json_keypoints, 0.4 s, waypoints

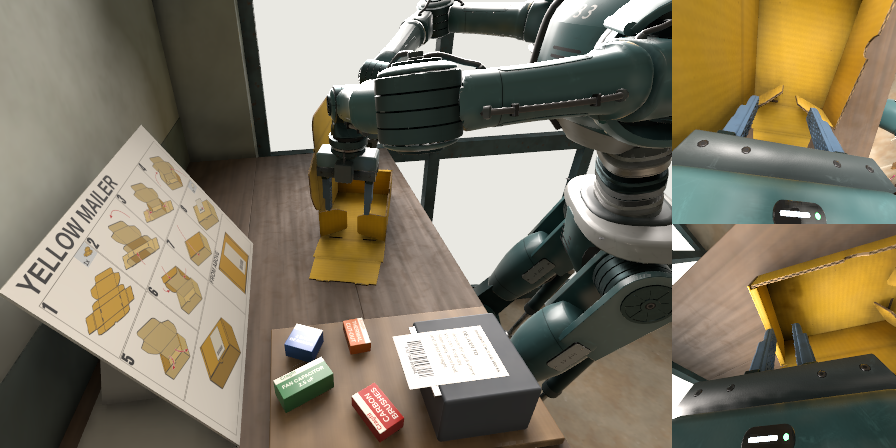R 456 -89 898, 11 0 -99, -4 100 0, 24. L 461 85 892, 3 -6 -100, -100 0 -3, 68. Base. Camera 314 782 1296, 20 -82 -53, -97 -22 -3
{"right": {"points": [442.8, -89.0, 1017.1, 457.3, -110.6, 897.9, 455.6, -66.6, 897.8]}, "left": {"points": [458.0, 91.6, 1012.1, 417.3, 84.8, 891.2, 504.9, 84.4, 893.5]}, "base": [0.0, 0.0, 0.000]}

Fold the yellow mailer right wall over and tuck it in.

{"right": {"points": [445.1, -91.1, 1003.2, 459.2, -111.8, 883.9, 457.4, -67.9, 884.1]}, "left": {"points": [446.9, 108.0, 1032.3, 422.7, 102.7, 912.3, 472.0, 100.2, 912.6]}, "base": [0.1, 0.0, 0.000]}
